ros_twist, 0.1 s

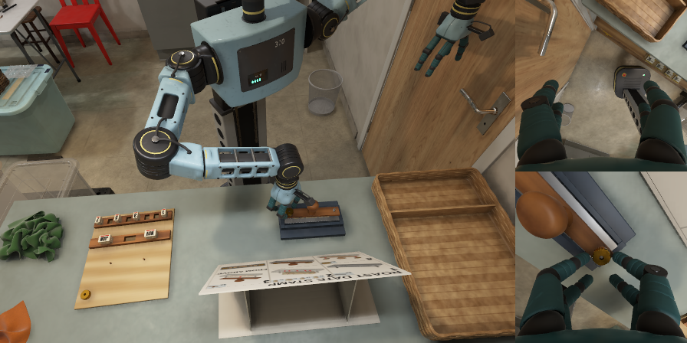R 418 -148 78, -1 0 -100, 28 -96 0, 29, tips 18 -23 131, 19 23 131, -19 20 130, -19 -20 130. L 402 412 347, 0 0 -100, 0 -100 0, 112, tips 19 66 131, 19 -66 131, -19 -66 131, -19 66 131. Base. Camera 775 -439 863, -53 30 -80, 55 84 -5

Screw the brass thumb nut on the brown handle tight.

right_twist: {linear: {x: 0.027, y: -0.021, z: -0.001}, angular: {x: -0.01, y: -0.01, z: 2.01}}
right_gripper: {position: 0.029}
right_thumb: {thumb_x: 0.010, thumb_y: 0.001, thumb_z: 0.000}
right_index: {index_x: 0.000, index_y: 0.000, index_z: 0.000}
right_middle: {middle_x: 0.000, middle_y: 0.000, middle_z: 0.000}
right_ring: {ring_x: 0.000, ring_y: -0.010, ring_z: 0.005}
left_twist: {linear: {x: 0.000, y: 0.000, z: 0.000}, angular: {x: 0.00, y: 0.00, z: 0.00}}
left_gripper: {position: 0.112}
left_thumb: {thumb_x: 0.000, thumb_y: 0.000, thumb_z: 0.000}
left_index: {index_x: 0.000, index_y: 0.000, index_z: 0.000}
left_middle: {middle_x: 0.000, middle_y: 0.000, middle_z: 0.000}
left_ring: {ring_x: 0.000, ring_y: 0.000, ring_z: 0.000}
cmd_vel: {linear: {x: 0.000, y: 0.000}, angular: {z: 0.00}}
